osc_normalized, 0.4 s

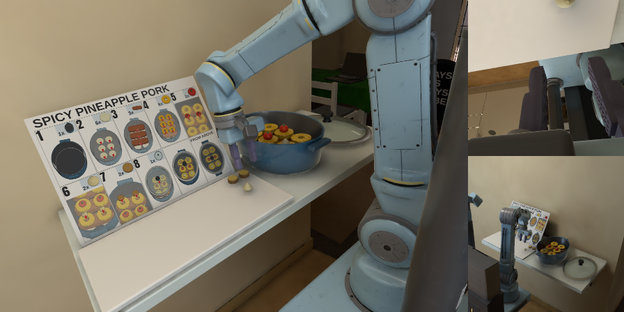R 353 140 113, -18 0 -98, 1 -100 0, 34. Camera -124 479 432, 73 -50 -46, -61 -79 -11

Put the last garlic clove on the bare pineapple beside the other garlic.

[0.098, -0.064, -0.389, 0.000, 0.000, 0.000, 0.04]
